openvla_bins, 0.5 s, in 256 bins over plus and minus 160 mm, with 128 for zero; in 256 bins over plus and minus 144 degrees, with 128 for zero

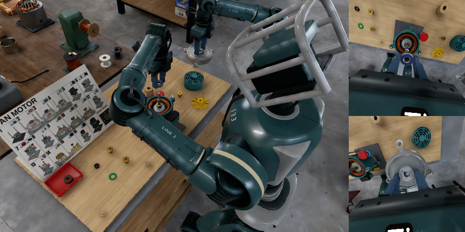R 110 -287 1105, -3 65 76, 59 -60 54, 40. L -60 -130 982, -3 65 76, 59 -60 54, 33. Base. Camera 979, 3 -65 -76

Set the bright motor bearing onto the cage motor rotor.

128 128 128 128 128 128 0 126 160 165 128 128 128 1 128 128 128
